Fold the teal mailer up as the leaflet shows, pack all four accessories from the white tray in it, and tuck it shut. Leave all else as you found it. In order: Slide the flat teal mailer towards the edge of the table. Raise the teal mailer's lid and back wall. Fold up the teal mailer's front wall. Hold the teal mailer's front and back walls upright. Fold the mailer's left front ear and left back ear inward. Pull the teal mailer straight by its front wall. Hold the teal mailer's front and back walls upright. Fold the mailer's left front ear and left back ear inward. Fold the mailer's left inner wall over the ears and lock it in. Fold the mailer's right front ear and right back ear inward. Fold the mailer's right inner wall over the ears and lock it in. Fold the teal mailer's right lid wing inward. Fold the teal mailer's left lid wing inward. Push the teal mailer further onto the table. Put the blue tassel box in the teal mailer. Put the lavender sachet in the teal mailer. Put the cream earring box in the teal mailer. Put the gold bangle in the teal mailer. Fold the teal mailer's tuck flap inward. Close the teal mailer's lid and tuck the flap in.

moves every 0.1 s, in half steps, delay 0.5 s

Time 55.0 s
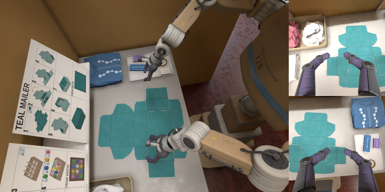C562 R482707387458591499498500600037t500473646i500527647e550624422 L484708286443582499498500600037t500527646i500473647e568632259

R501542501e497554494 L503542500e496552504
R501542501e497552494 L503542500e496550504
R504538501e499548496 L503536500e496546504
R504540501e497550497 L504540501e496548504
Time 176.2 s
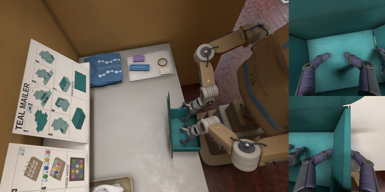C562 R533780354446583487499514599028t500486642i500530646e561694407 L532781321460591506514500599037t500527646i500473647e577685276

Rt500496502i500486496
Rt500494502i500489497 Lt500506502
Rt500493502i500492498
Rt500495501i500495499
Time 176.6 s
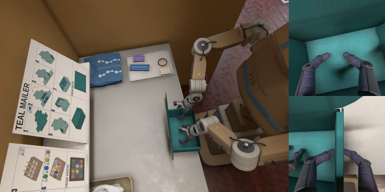C562 R529780355465592484499517599018t500489641i500524646e559691413 L530781320459591505513500599036t500525646i500473647e577685276

Rt500497501i500496499
Rt500502499i500491498 Lt500506501
Rt500506498i500485496
Rt500512495i500476492 Lt500506501i500502500
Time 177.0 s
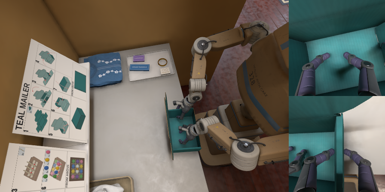C562 R529779354465592483499518598024t500485644i500525646e559690414 L530781320458591505513501599036t500526646i500473647e577685276

R501500496t500519491i500462484
R503502494t500520489i500457478 Lt500506502i500501501
R504502493497498500500t500518491i500456477
R504504496t500517492i500457478
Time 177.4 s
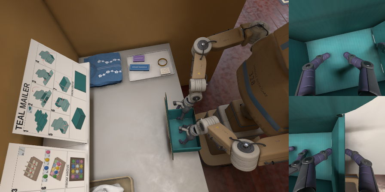C562 R528778354464592483499518598033t500480645i500529647e559690414 L530781320458591505513501599036t500526646i500473647e577685276

R504504496
R504504499
R504504499i500459479
R503504500
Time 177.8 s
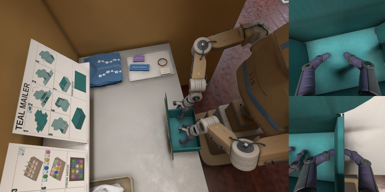C562 R528779354464592484500517598019t500489641i500525646e559690414 L530781320458591505513501599036t500526645i500473646e577685276

Lt500507502
hold
hold
hold
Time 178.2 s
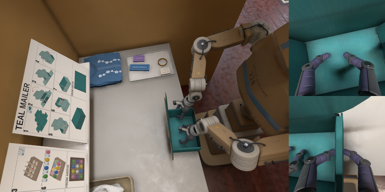C562 R528779355464592483499518598017t500489641i500523645e559691415 L530781320458591505513501599036t500526645i500473646e577685276

hold
hold
hold
R504504499 Lt500507503
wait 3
R521504487496496510500t500515493i500463482 Li500502501
R535502476493494521500t500509496i500471488 Lt500508502
R537506475493496521500t500505498i500476491
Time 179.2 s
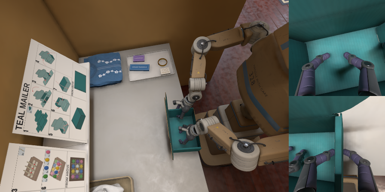C562 R528779355464592482499518598017t500489642i500522645e558691415 L530781320458591505513501599036t500526646i500473646e577685276

R527510476494500520500t500502499i500479493
R518514482494502520500t500500501i500481494 Lt500510502
R514514483494502517500t500498501i500482495
R510508484496502510500t500498501i500483496 Lt500511502i500503501
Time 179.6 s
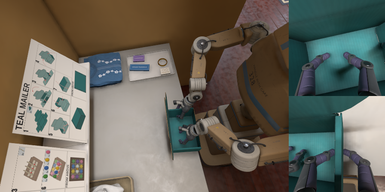C562 R528779355463591482499519598017t500489642i500522645e558691416 L530781320458591505513500599036t500526646i500473647e577685276

R508506486t500497501i500484497 Li500503501
Ri500484497 Lt500511503
Rt500498501i500484497 Li500503501
Ri500485497 Lt500511503
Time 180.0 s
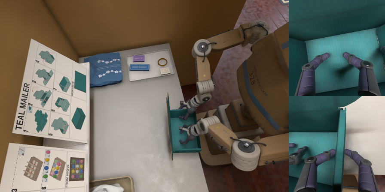C562 R532780353447582480494520598020t500490642i500526646e559694413 L531781320459591505514501599035t500524645i500472647e577685276

Rt500499500
Rt500499500 Lt500512503i500504501
R501498499500500500500 L501498499500500500500
hold
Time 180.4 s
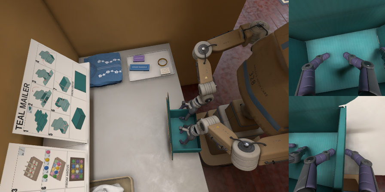C562 R533780353443580480494520598025t500486643i500528646e560695412 L531781320459591504514501599035t500525645i500473646e577685276

Ri500486497 Li500501500
Rt500503499i500492499 Lt500503501i500498500
Lt500501500i500497499
R500500503504502507500 L506506503499500499500t500499500
R487508510523504525500 L507520504500500494500t500498500
R479512516533506538500i500493498 L508528503500500492500t500498500
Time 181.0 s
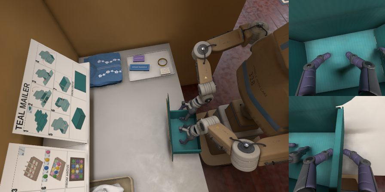C562 R532780353444580480494520598023t500484644i500523646e560695412 L531780320459591505514501599041t500533647i500476647e577684276

R484514513523506528500t500504499i500492497 L510528499t500500501
Ri500495498 L510528499t500499501
R492522506506506511500t500508498i500497499 Li500501501
hold
